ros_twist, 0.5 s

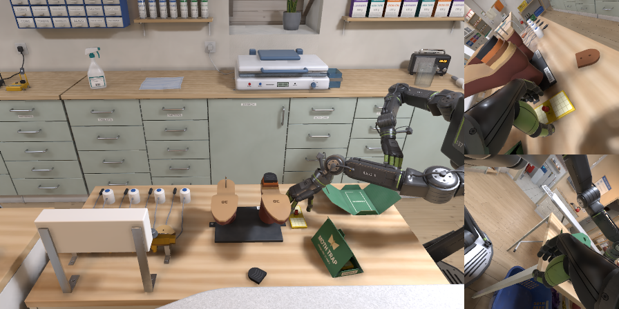R 278 -143 47, 14 21 -97, -2 98 21, 28, tips 15 25 124, 21 68 126, 4 68 125, -13 69 122, -27 71 109. L 720 87 41, 0 0 -100, -100 -3 0, 67, tips 15 -6 125, 21 -88 126, 4 -87 125, -12 -88 121, -28 -90 109. Base. Camera 971 1003 789, -2 -87 -49, -100 2 0

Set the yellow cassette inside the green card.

right_twist: {linear: {x: 0.000, y: 0.000, z: 0.000}, angular: {x: 0.00, y: 0.00, z: 0.00}}
right_gripper: {position: 0.028}
right_thumb: {thumb_x: 0.000, thumb_y: 0.000, thumb_z: 0.000}
right_index: {index_x: 0.000, index_y: 0.000, index_z: 0.000}
right_middle: {middle_x: 0.000, middle_y: 0.000, middle_z: 0.000}
right_ring: {ring_x: 0.000, ring_y: 0.000, ring_z: 0.000}
right_little: {little_x: 0.000, little_y: 0.000, little_z: 0.000}
left_twist: {linear: {x: 0.004, y: 0.004, z: -0.021}, angular: {x: 0.01, y: -0.02, z: 0.00}}
left_gripper: {position: 0.067}
left_thumb: {thumb_x: 0.000, thumb_y: 0.000, thumb_z: 0.000}
left_index: {index_x: 0.000, index_y: 0.000, index_z: 0.000}
left_middle: {middle_x: 0.000, middle_y: 0.000, middle_z: 0.000}
left_ring: {ring_x: 0.000, ring_y: 0.000, ring_z: 0.000}
left_little: {little_x: 0.000, little_y: 0.000, little_z: 0.000}
cmd_vel: {linear: {x: 0.000, y: 0.000}, angular: {z: 0.000}}
